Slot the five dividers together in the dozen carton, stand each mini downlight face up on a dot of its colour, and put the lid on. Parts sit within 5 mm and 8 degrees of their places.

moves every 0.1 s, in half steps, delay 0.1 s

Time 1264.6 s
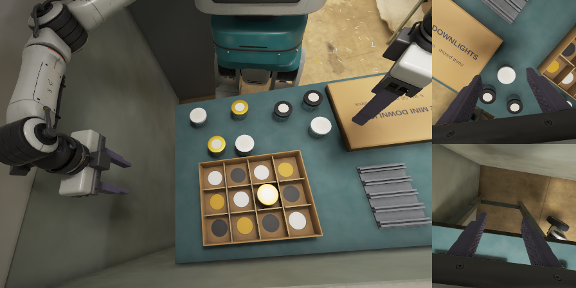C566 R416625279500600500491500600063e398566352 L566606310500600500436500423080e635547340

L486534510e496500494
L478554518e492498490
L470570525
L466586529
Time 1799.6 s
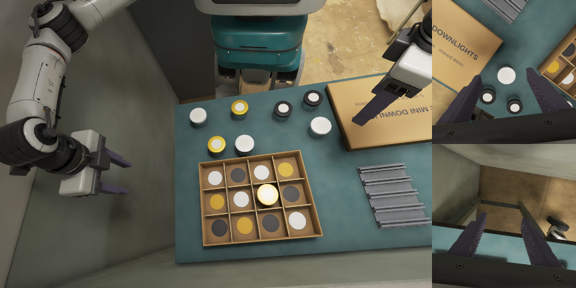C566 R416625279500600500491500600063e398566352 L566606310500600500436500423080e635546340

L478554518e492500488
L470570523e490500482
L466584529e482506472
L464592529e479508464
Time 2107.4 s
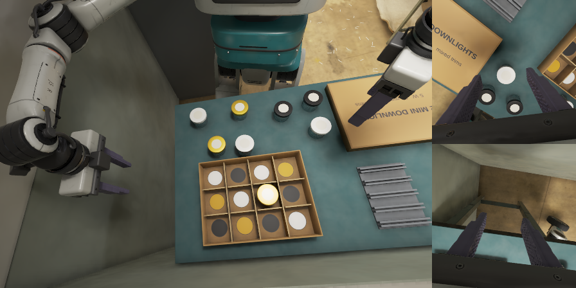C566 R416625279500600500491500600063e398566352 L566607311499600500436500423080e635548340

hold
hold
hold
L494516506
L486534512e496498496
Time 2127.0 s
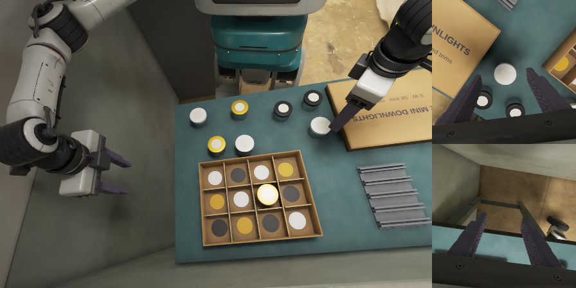C566 R416625279500600500491500600063e398566351 L562619314499600500436499423080e634548338

L520446484
L512464490
L506482496
hold
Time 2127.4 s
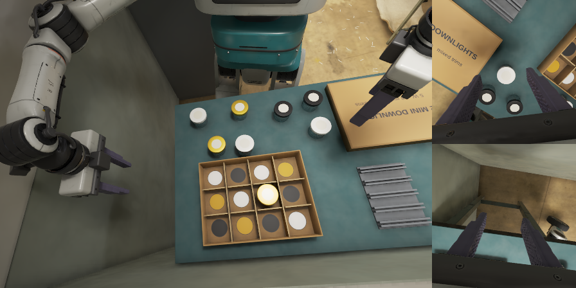C566 R416625279500600500491500600063e398566352 L566606310499600500436500423080e635547340

hold
hold
L494516504
L486534510
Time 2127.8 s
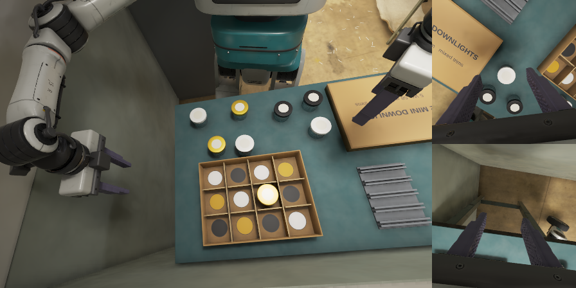C566 R416625279500600500491500600063e398566352 L566606310500600500436500423080e635546340

L478554518
L470570525e486500480
L464584529e477500470
L464590529e473506462
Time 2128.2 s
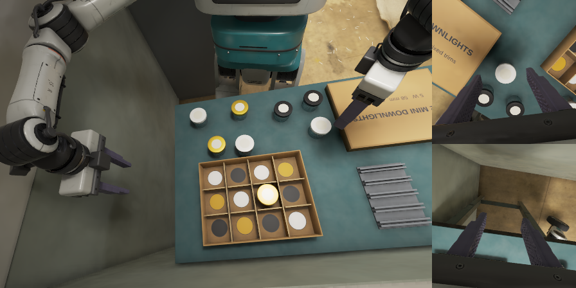C566 R416625279500600500491500600063e398566352 L561619315500600500436500423080e633547337

L472586524e475514464
L480574518e477512470
L488556510e484516478
L494538506e490512486
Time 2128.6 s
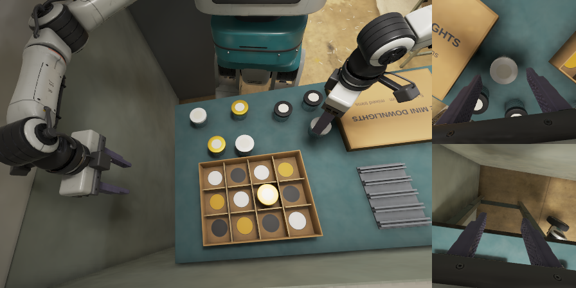C566 R416625279500600500491500600063e398566351 L555637319501600500436500423080e627549329

L498520502e496506494
Le500502500
hold
hold
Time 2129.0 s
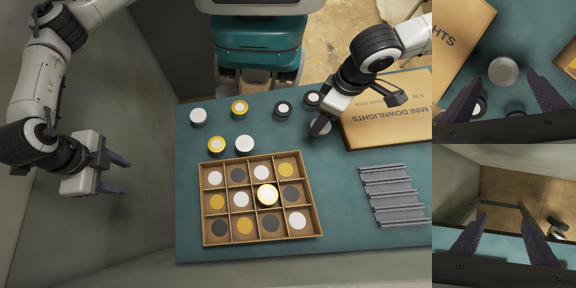C566 R416625279500600500491500600063e398566351 L555641320500600500436500423080e626550327

L506484496
L510468490
L516446484
L524430480
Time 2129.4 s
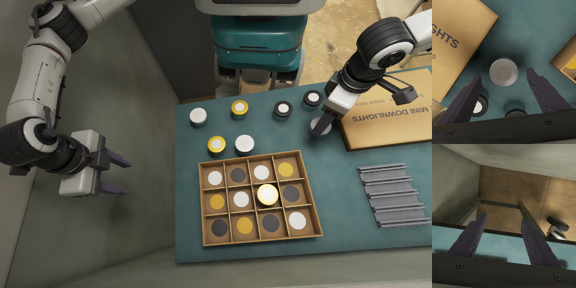C566 R416625279500600500491500600063e398566351 L556636318500600500436500423080e628550329

L530414475
L532406473
L530412477e510484526
L526424480e504482518
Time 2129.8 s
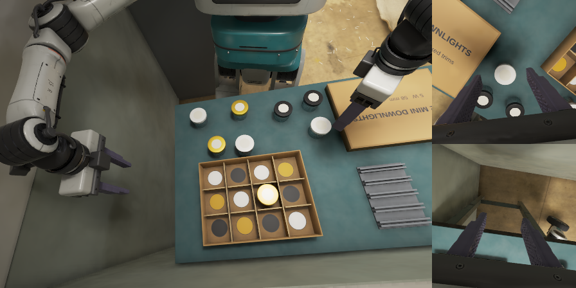C566 R416625279500600500491500600063e398566352 L563617313499600500436499423080e634548337

L520444484
L512464490
L506482496
L502496498
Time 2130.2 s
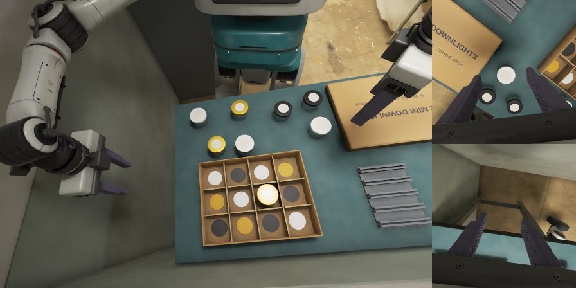C566 R416625279500600500491500600063e398566352 L566606310499600500436500423080e635546341

hold
hold
L494516506
L486532512
L478552518
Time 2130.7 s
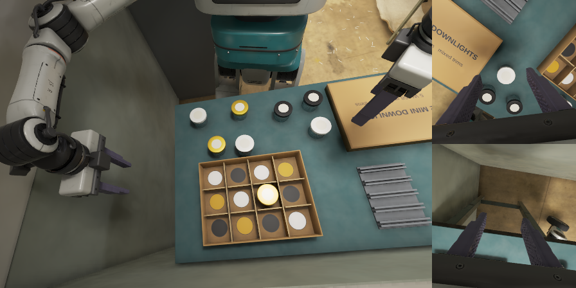C566 R416625279500600500491500600063e398566351 L566607311500600500436500423080e635546340

L470570525
L466586529500500500500e479502470
L464592529e473502462
L470586525e473510462
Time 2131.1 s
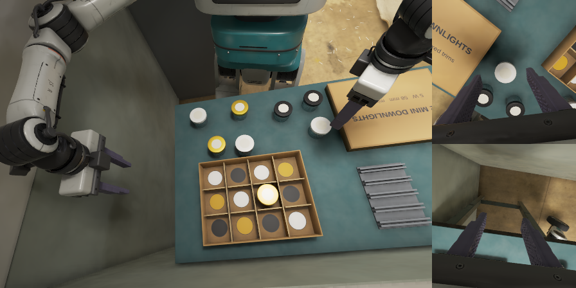C566 R416625279500600500491500600063e398566352 L560622316501600500436500423080e632547335

L480574518e475514468
L488556510
L494538504
L498520500
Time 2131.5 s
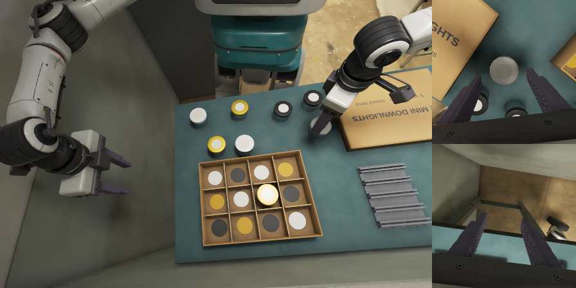C566 R416625279500600500491500600063e398566351 L555638320501600500436501423080e626549328

hold
hold
hold
L506484496
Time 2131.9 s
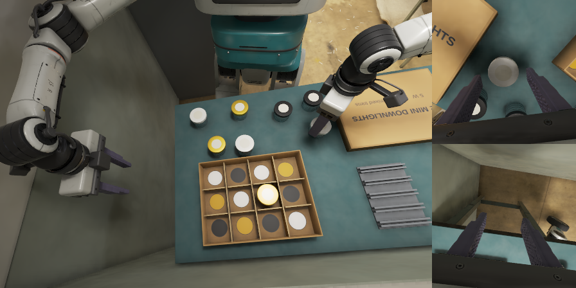C566 R416625279500600500491500600063e398566351 L555641320500600500436500423080e626550327

L512466492
L518446486
L524430480
L528414476
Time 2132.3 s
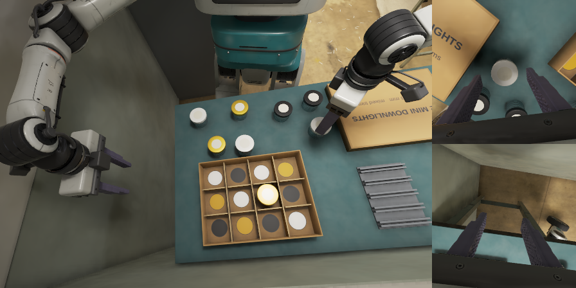C566 R416625279500600500491500600063e398566352 L558632317500600500436500423080e629549331

L530406473e523484536
L530412475e512482528
L526426480
L518446486
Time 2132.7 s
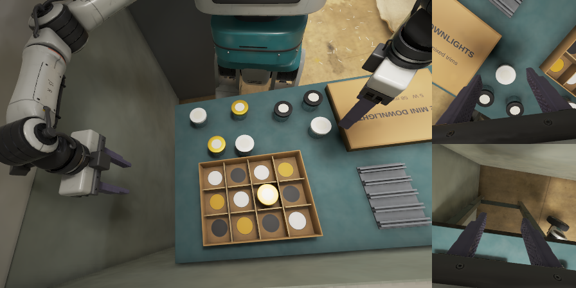C566 R416625279500600500491500600063e398566352 L564613312500600500436500423080e634547339

L512464490
L506480494
hold
hold
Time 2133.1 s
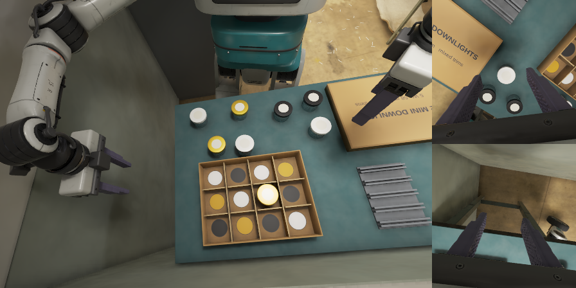C566 R416625279500600500491500600063e398566352 L566606310500600500436500423080e635546340

L500502500
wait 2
L494516506
L486534512
L478554518
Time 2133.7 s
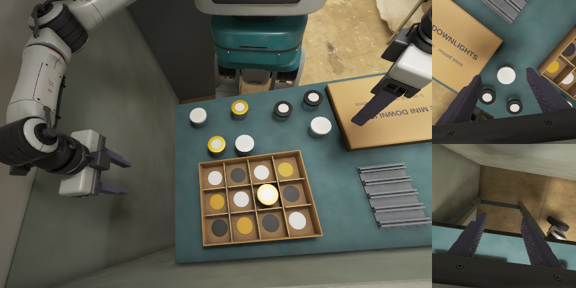C566 R416625279500600500491500600063e398566351 L566607311500600500436500423080e635546340

L470570523e488502480
L466584527e482502472
L466590529e475506464
L470586525e475510462
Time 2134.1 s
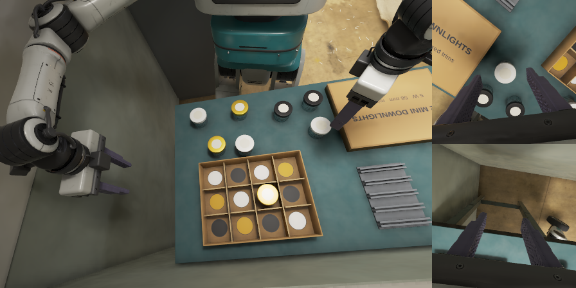C566 R416625279500600500491500600063e398566351 L560622315501600500436500423080e632546335

L478574518
L488556510
L494538506
L498518502
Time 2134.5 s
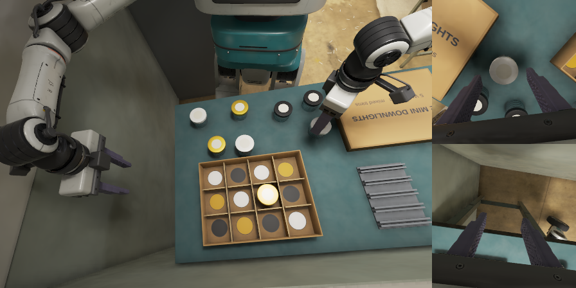C566 R416625279500600500491500600063e398566351 L555638320501600500436501423080e626549328

L500506500
hold
hold
L506484496
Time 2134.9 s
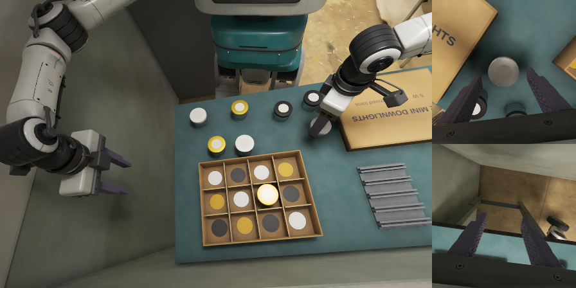C566 R416625279500600500491500600063e398566352 L555641320500600500436500423080e626550327

L512466490
L516446484
L522430480
L530414475
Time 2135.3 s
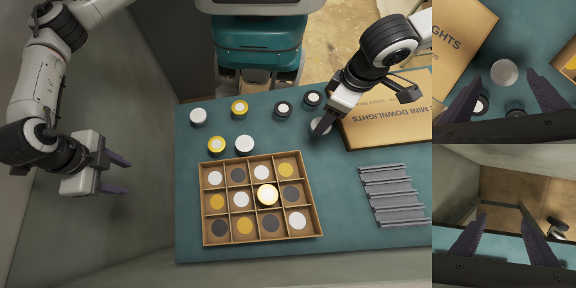C566 R416625279500600500491500600063e398566352 L557634318500600500436500423080e629549331

L532406473
L530412477
L526424480
L518444484
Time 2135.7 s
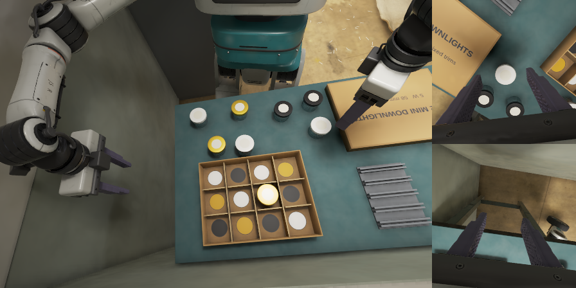C566 R416625279500600500491500600063e398566352 L563615313500600500436500423080e634548339

L512464490
L506482496
L502494498
hold
